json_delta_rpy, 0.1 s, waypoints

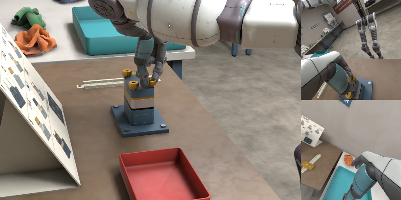R 545 -430 444, 0 0 -100, 100 0 0, 119, tips 21 -14 152, 30 130 154, 6 130 155. L 681 195 137, 0 0 -100, 68 74 0, 8, tips 21 -37 153, 24 -77 155, 8 -54 90. Camera 837 1342 585, -12 -91 -40, -99 13 1

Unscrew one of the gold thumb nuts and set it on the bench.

{"right": {"position": {"x": -0.6, "y": 0.6, "z": 0.3}, "rotation": {"roll": -0.1, "pitch": 0.2, "yaw": 0.0}}, "left": {"position": {"x": 0.4, "y": 1.0, "z": -0.3}, "rotation": {"roll": -0.1, "pitch": -0.2, "yaw": 31.2}, "grip": 0.00, "thumb": {"thumb_x": 1.7, "thumb_y": -14.8, "thumb_z": -3.9}, "index": {"index_x": 2.0, "index_y": 13.7, "index_z": -4.7}, "middle": {"middle_x": 0.0, "middle_y": 0.0, "middle_z": -5.3}}}
